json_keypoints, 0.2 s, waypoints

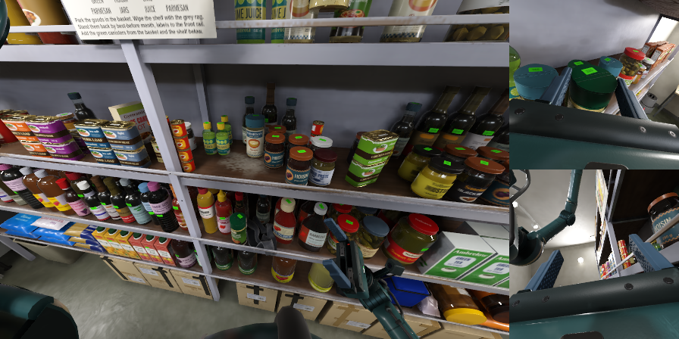R 364 -115 1083, 13 65 75, 98 -18 -1, 100. L 521 -34 1640, 67 -73 -10, -74 -68 1, 65. Base. Head 10 35. Camera 117 15 1439, 81 14 -57, 17 -98 0
{"right": {"points": [349.1, -193.4, 993.4, 305.1, -104.4, 1083.7, 423.2, -125.5, 1082.3]}, "left": {"points": [440.8, 54.2, 1652.7, 490.1, -62.6, 1640.9, 552.9, -4.9, 1639.7]}, "base": [0.0, 0.0, 0.000], "head": [0.175, 0.611]}

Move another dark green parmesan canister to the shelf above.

{"right": {"points": [348.6, -193.2, 993.7, 304.7, -103.9, 1083.7, 422.7, -125.5, 1082.7]}, "left": {"points": [462.2, 40.5, 1617.3, 512.4, -74.3, 1605.7, 569.4, -24.2, 1604.6]}, "base": [0.0, 0.4, 0.000], "head": [0.167, 0.620]}
